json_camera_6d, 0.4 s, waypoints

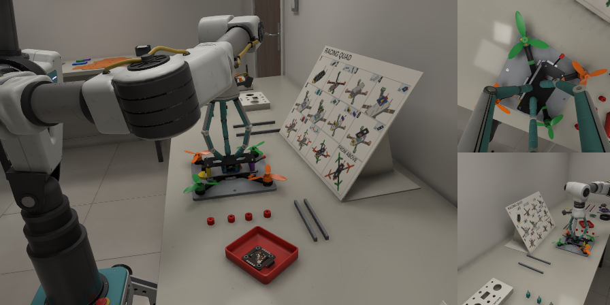R -1 3 871, 8 92 38, 11 37 -92, 23, tips 0 -10 198, 20 10 199, -20 10 199. Base. Camera 428, -8 -90 -42
{"arm": {"position": [-0.001, 0.003, 0.871], "rotation": [0.991, -0.119, 0.068, 0.107, 0.366, -0.924], "gripper": 0.023, "thumb": [0.000, -0.010, 0.198], "index": [0.020, 0.010, 0.199], "middle": [-0.020, 0.010, 0.199]}, "base": [0.000, 0.000, 0.000]}

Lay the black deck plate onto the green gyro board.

{"arm": {"position": [-0.001, 0.006, 0.873], "rotation": [0.991, -0.119, 0.067, 0.107, 0.367, -0.924], "gripper": 0.008, "thumb": [0.000, -0.003, 0.196], "index": [0.005, 0.003, 0.194], "middle": [-0.005, 0.003, 0.194]}, "base": [0.000, 0.000, 0.000]}
